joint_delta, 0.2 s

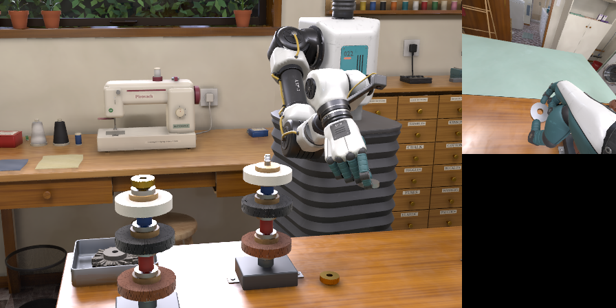R joints 48 12 84 11 -86 36, 660 -294 201, 20 35 -91, 87 -48 0, 21, tips 17 23 107, 17 72 107, 6 45 62, -10 43 56, -22 42 51. Torso joints 358. Base. Camera 1610 -899 551, -92 31 -25, 32 95 0

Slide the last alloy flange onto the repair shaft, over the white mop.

R543532516532440500485t501511496i502488495m500499501r500500500l500500500 B500500500
